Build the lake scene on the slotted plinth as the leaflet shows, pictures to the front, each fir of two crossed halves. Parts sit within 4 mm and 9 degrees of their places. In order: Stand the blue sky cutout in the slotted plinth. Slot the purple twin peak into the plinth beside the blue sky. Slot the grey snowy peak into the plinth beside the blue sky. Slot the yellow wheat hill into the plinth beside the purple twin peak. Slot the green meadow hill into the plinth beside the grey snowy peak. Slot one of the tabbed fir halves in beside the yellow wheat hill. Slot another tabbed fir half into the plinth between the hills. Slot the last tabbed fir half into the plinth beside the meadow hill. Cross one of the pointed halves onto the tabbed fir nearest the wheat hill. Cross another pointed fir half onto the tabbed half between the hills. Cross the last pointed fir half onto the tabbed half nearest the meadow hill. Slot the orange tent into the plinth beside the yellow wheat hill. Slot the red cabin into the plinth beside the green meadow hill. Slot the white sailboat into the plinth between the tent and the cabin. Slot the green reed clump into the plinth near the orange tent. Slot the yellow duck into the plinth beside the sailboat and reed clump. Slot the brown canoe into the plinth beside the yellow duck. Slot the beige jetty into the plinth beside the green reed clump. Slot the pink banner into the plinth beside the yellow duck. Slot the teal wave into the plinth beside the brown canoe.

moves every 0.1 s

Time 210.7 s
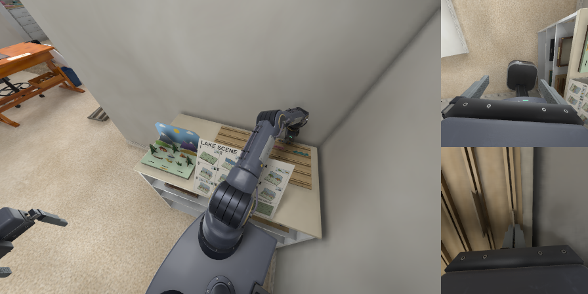C552 R606685408502600506533494594002e549597358 L385611259500600500553500585110e428533197 E442552

R500489498
R497480497
R491474495
R480472492
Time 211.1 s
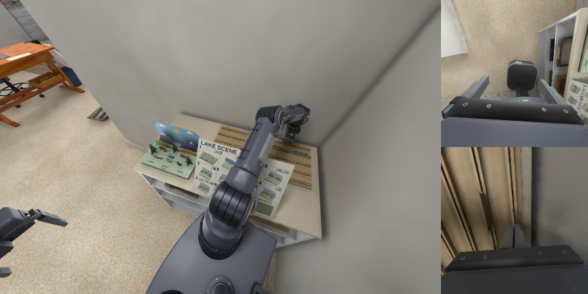C552 R605678407503600506533493594002e547590357 L385611259500600500553500585110e428533197 E442552

R466474489
R456477487
R451480487
R450482487499500501500
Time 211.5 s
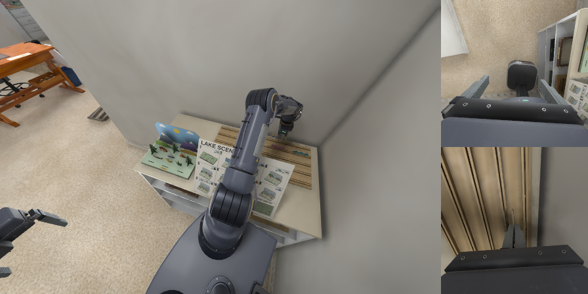C552 R588668403503600507533493594002e534572355 L385612259500600500553500585110e429533197 E442552

R450483487
R449484488
R449484489499501500500
R448483489
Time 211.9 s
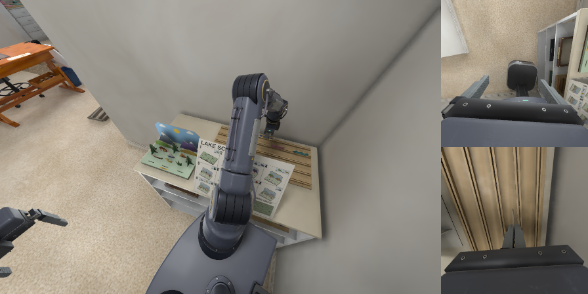C552 R566662398502600506533494594002e521557348 L385612259500600500553500585110e429533197 E442552

R449483489499500501500
R450484489
R450484489
R448483488499500500500
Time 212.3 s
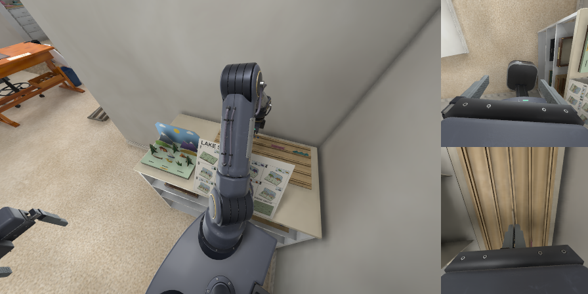C552 R544655394502600505533495594002e513547338 L386612259500600500553500585110e429533197 E442552

R449484488
R450485488499500501500
R450484488498500501500
R450484487
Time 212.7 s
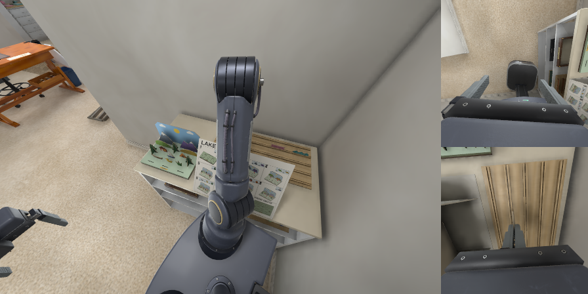C552 R521648389501600504533496594002e509540327 L386611259500600500553500585110e429533197 E442552

R449485486
R450487485
R449487484499501501500
R449489483
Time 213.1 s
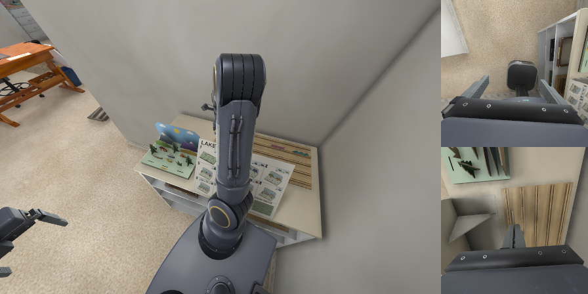C552 R499643383501600503534497594002e509536320 L386612259500600500553500585110e429533197 E442552

R448490482499500501500e499497494
R450493480
R452496479
R451500476499500500500
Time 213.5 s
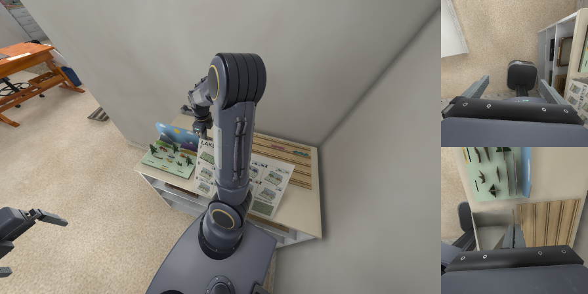C552 R477640375501600502534498594002e507535318 L386612259500600500553500585110e429533197 E442552

R451504475
R455511474499500501500
R457517473
R462524474
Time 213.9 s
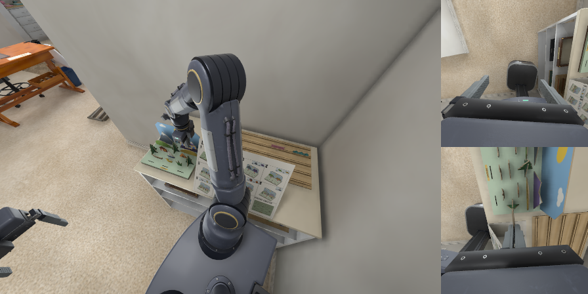C552 R457644364500600500534500594002e497536318 L386612259500600500553500585110e429533197 E442552

R467532474
R474538478
R481542482
R488543487
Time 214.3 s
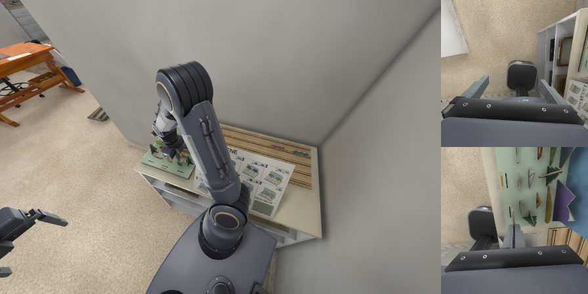C552 R445661355500600500534500594002e481541320 L386612259500600500553500585110e429533197 E442552

R494539492
R497535495
R499528498
R500520499
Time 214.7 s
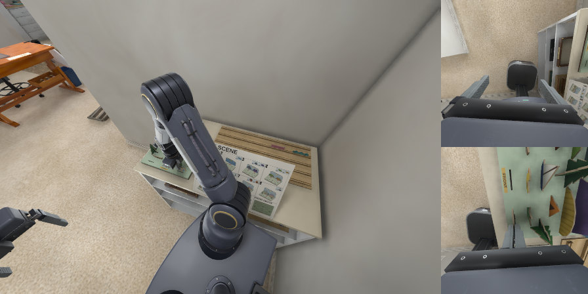C552 R443676353500600500534500594002e470549325 L386612259500600500553500585110e429533197 E442552

R501513499
R501506499
R501502500
hold
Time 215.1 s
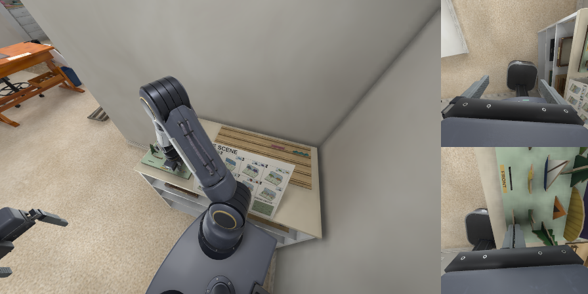C552 R443680353500600500534500594002e468552327 L386612259500600500553500585110e429533197 E442552

hold
hold
R501500499
R501501499
R501503499
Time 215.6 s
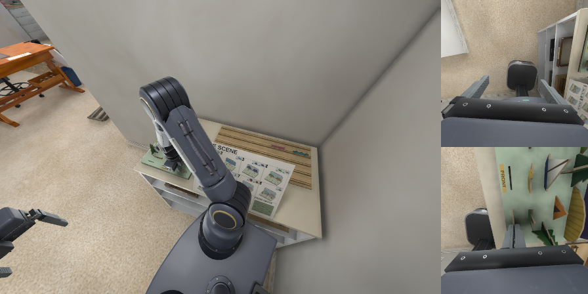C552 R443681353500600500534500594002e468552327 L386612259500600500553500585110e429533197 E442552

R501505500
hold
hold
hold
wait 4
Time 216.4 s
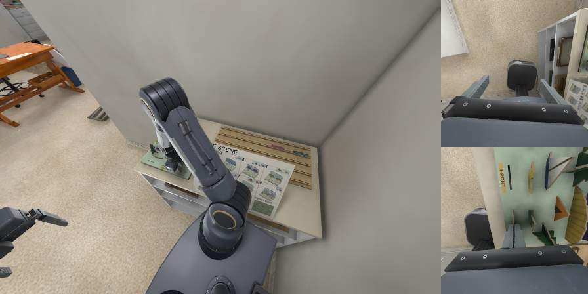C552 R443682353500600500534500594002e467553328 L386612259500600500553500585110e429533197 E442552

R501503499
R501507499500500500511
hold
hold
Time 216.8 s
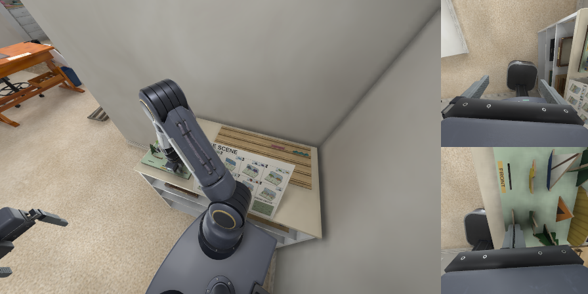C552 R443684353500600500534500594002e466554328 L386612259500600500553500585110e429533197 E442552

hold
hold
hold
R501499500
R501493500
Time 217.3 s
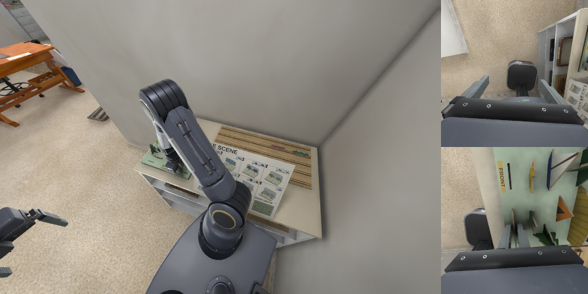C552 R443684353500600500534500594013e466554328 L386612259500600500553500585110e429533197 E442552

R501485500
R501473500
R502464501e523479488
R506456507
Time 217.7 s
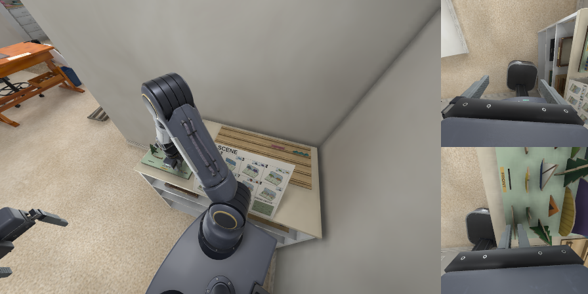C552 R444673353500600500534500594013e473547324 L386612259500600500553500585110e429533197 E442552

R510453513
R515453518
R521456520
R527461523
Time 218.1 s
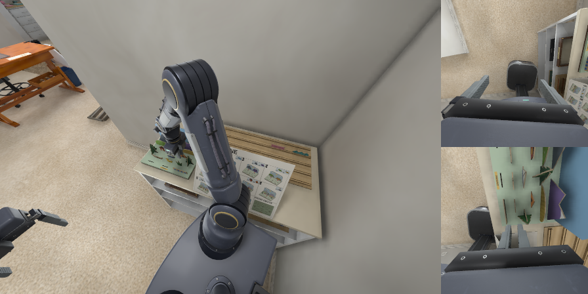C552 R450654360500600500534500594013e488539320 L386612259500600500553500585110e429533197 E442552

R532465524
R538472523
R542478522
R546484521
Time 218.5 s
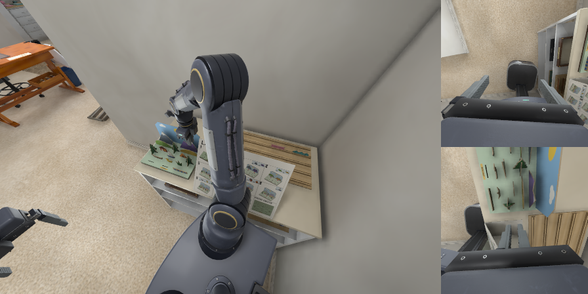C552 R465641371500600500534500594013e502536319 L386612259500600500553500585110e429533197 E442552

R550491518
R551498515
R551502512
R551506510
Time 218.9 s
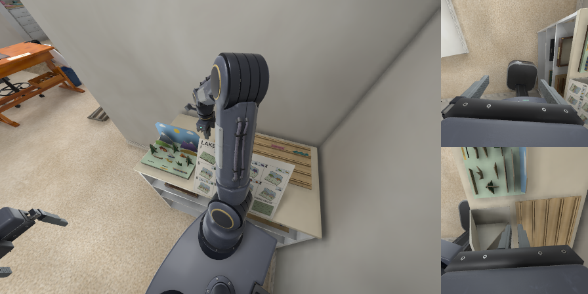C552 R487640378500600500534500594013e510535318 L386612259500600500553500585110e429533197 E442552

R552509508
R552512506
R551514505500500500509
R551516504
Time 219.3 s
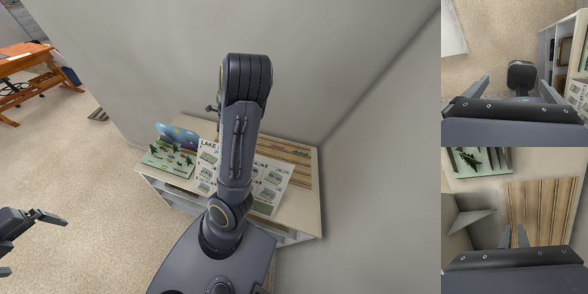C552 R509645381500600500534500594013e512537321 L386612259500600500553500585110e429533197 E442552

R551517504
R550517503
R550517503
R550518502
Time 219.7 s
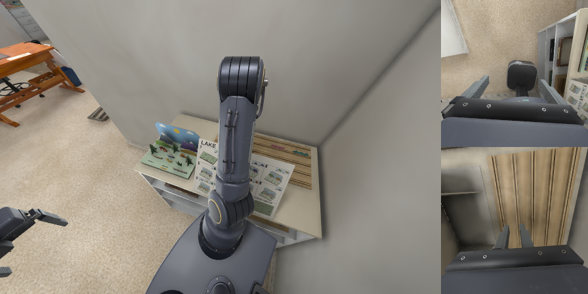C552 R531653383499600500534500594022e512541329 L386612259500600500553500585110e429533197 E442552

R549519502
R549519502
R550520501
R549519501
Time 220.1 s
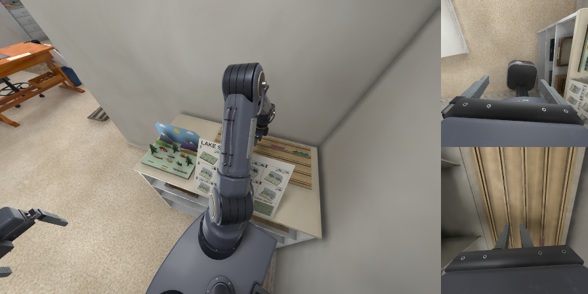C552 R552661385500600500534500594022e516549340 L386612259500600500553500585110e429533197 E442552

R550519502
R548517502
R546516502
R542515502
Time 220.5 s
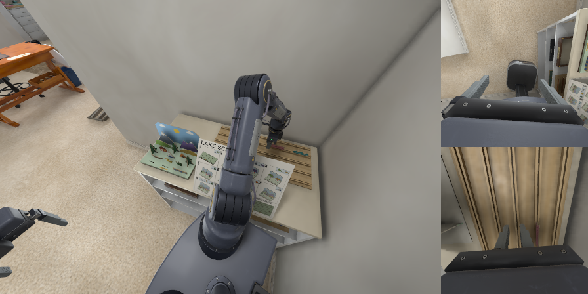C552 R573670386500600500534500594022e526561349 L385611259500600500553500585110e429533197 E442552

R535512502
R530509501
R523507501
R515505501
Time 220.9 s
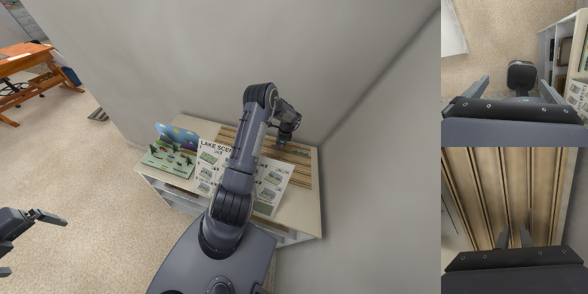C552 R586674387500600500534500594022e533569353 L385611259500600500553500585110e428533197 E442552

R510503500
hold
hold
R500499500
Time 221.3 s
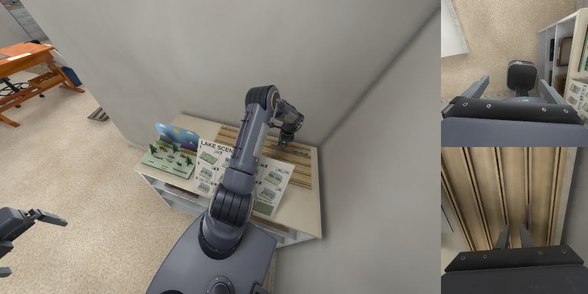C552 R588675387500600500534500594022e535571354 L385611259500600500553500585110e429533197 E442552

hold
R501500500
R502501504
R504504510
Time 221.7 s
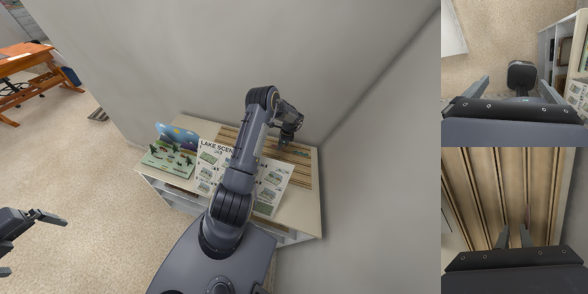C552 R589676389500600500534500594022e535572354 L385611259500600500553500585110e429533197 E442552

R507507516500499500500
R508510520
R507513515
R504515507
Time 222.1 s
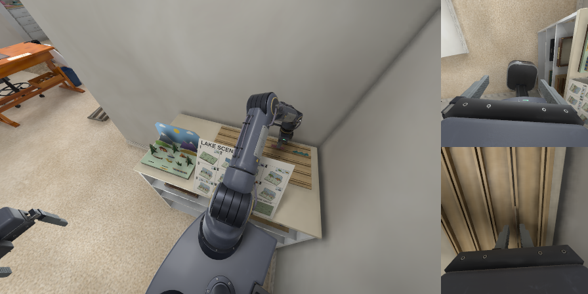C552 R591680396500600500533501594022e538580357 L385611259500600500553500585110e429533197 E442552

R502513502
R500509500
R500503499
R500501499
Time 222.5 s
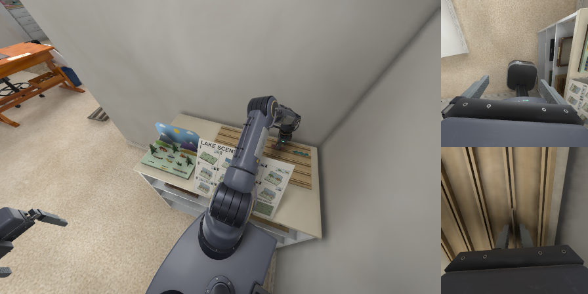C552 R592685397500600500533500594022e539583358 L385611259500600500553500585110e429533197 E442552

hold
R500499499501500500478
hold
hold
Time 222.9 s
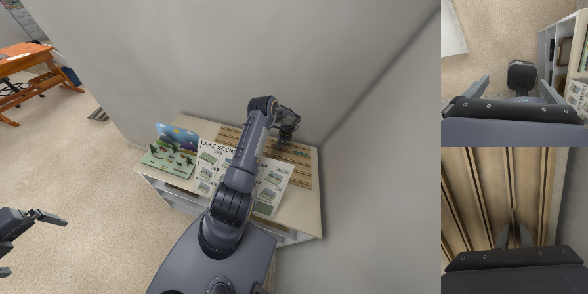C552 R592685397500600501533500594022e539583358 L385611259500600500553500585110e429533197 E442552

hold
hold
hold
R501498499
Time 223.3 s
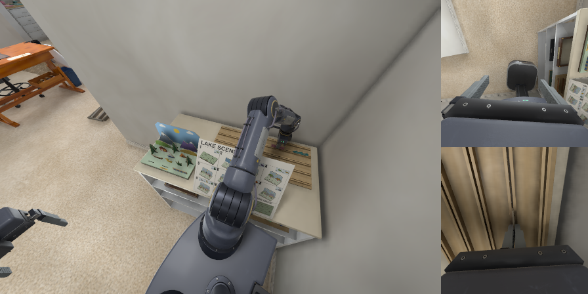C552 R592685397500600500533500594002e539583358 L385611259500600500553500585110e429533197 E442552

R501493499
R500486499
R496482499500500500500
R490482498
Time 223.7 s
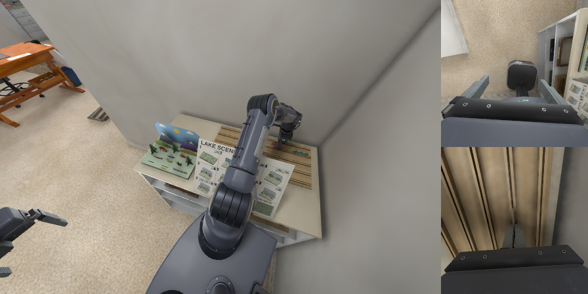C552 R591680397500600501533499594002e538580357 L385611259500600500553500585110e428533197 E442552

R478481496
R467479496
R458478495
R454478494
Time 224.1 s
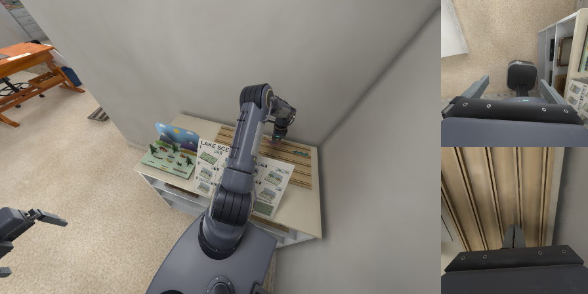C552 R578672396500600501533499594002e528568354 L385611259500600500553500585110e429533197 E442552

R452479494
R452480495
R451480495
R451481494
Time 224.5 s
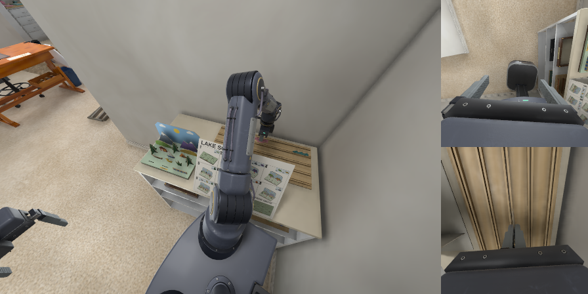C552 R557663394500600501533499594002e517556347 L385612259500600500553500585110e429533197 E442552

R451481495
R451481495
R450481495
R450482495
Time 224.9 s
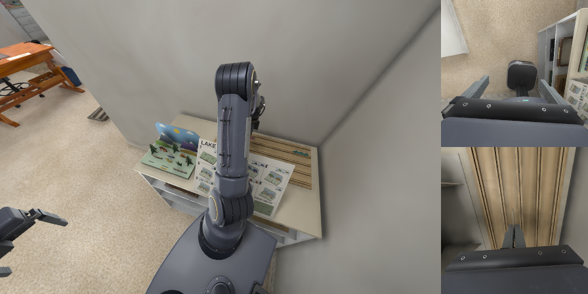C552 R536656392500600501533499594002e510547338 L386612259500600500553500585110e429533197 E442552

R450483495
R450483495
R450484495
R449485495
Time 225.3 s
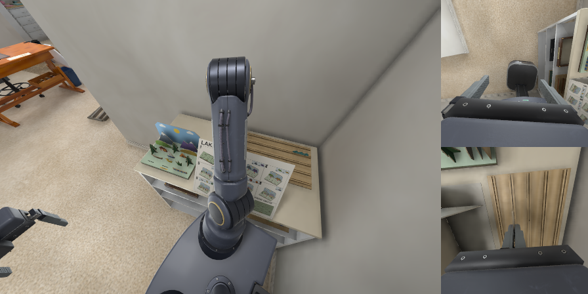C552 R514649390500600500533500594002e505541329 L386612259500600500553500585110e429533197 E442552

R449487494
R448489493
R450492492500501500500
R449495491
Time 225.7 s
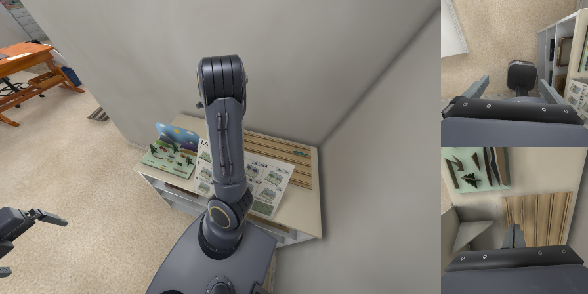C552 R492644388500600500534500594002e500539325 L386612259500600500553500585110e429533197 E442552

R448500489
R450504487
R451508485
R452512484e477506501
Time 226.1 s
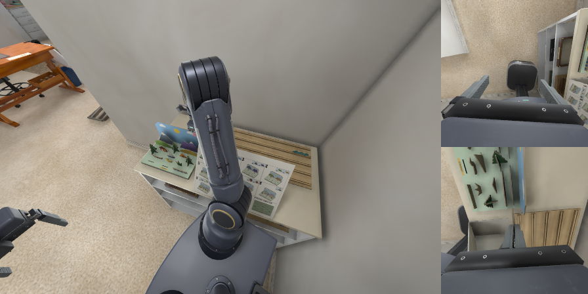C552 R470646383500600500534500594002e491540324 L386612259500600500553500585110e429533197 E442552

R453516482
R456518481
R456520480
R456522480
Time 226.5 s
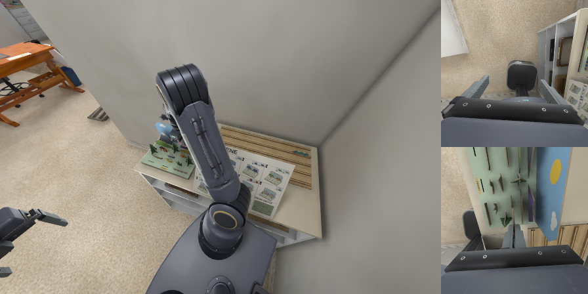C552 R450654375500600500534500594002e479544323 L386612259500600500553500585110e429533197 E442552

R458523481
R458524480
R462524481
R464525482
